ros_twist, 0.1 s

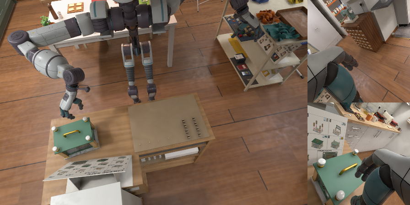R 604 -396 269, -2 0 -100, 67 -74 -1, 50, tips 20 23 153, 34 93 154, 9 95 154. L 268 740 408, 0 1 -100, -38 -92 -1, 119, tips 22 14 152, 30 -130 154, 6 -130 154. Base. Camera 1173 58 1210, -52 3 -86, 12 99 -4

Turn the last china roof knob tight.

right_twist: {linear: {x: -0.053, y: -0.149, z: 0.047}, angular: {x: -0.01, y: -0.05, z: 0.92}}
right_gripper: {position: 0.060}
right_thumb: {thumb_x: 0.000, thumb_y: 0.000, thumb_z: 0.000}
right_index: {index_x: 0.000, index_y: 0.000, index_z: 0.000}
right_middle: {middle_x: 0.000, middle_y: 0.000, middle_z: 0.000}
left_twist: {linear: {x: 0.000, y: 0.000, z: 0.000}, angular: {x: 0.00, y: 0.00, z: 0.00}}
left_gripper: {position: 0.119}
left_thumb: {thumb_x: 0.000, thumb_y: 0.000, thumb_z: 0.000}
left_index: {index_x: 0.000, index_y: 0.000, index_z: 0.000}
left_middle: {middle_x: 0.000, middle_y: 0.000, middle_z: 0.000}
cmd_vel: {linear: {x: 0.000, y: 0.000}, angular: {z: 0.00}}
